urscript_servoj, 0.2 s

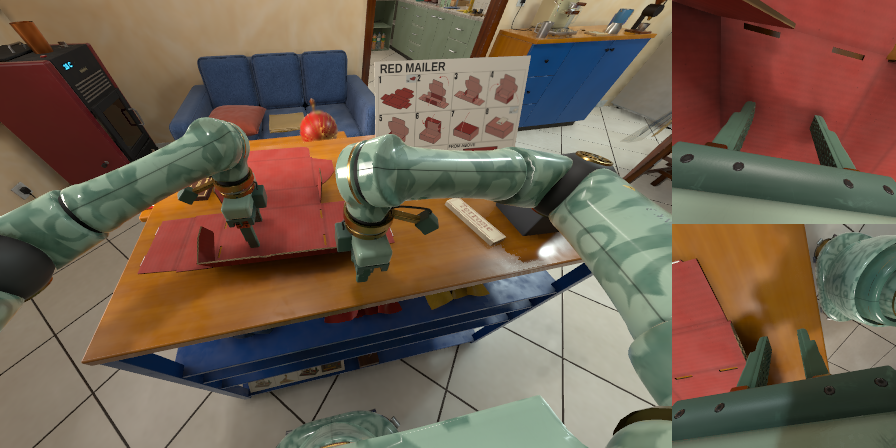R joints 90 33 -78 126 128 -124 47, 388 -99 51, 0 1 -100, -100 4 0, 32. L joints 87 24 -75 88 118 -121 10, 544 104 20, -1 -1 -100, 100 -4 -1, 67. Torso joints 247. Base. Head -11 49. Camera 182 -15 418, 65 -13 -75, -19 -98 0
servoj([1.5661, 0.5680, -1.3691, 2.1965, 2.2262, -2.1602, 0.8232]) # right
rq_move(180) # right
servoj([1.5140, 0.4157, -1.3059, 1.5306, 2.0612, -2.1171, 0.1791]) # left
rq_move(101) # left
set_torso([0.247])
set_base([0.000, 0.000, 0.0000])
set_head([-0.1909, 0.8498])

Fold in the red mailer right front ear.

servoj([1.5681, 0.5711, -1.3699, 2.2029, 2.2283, -2.1588, 0.8258]) # right
set_base([0.000, 0.000, 0.0001])
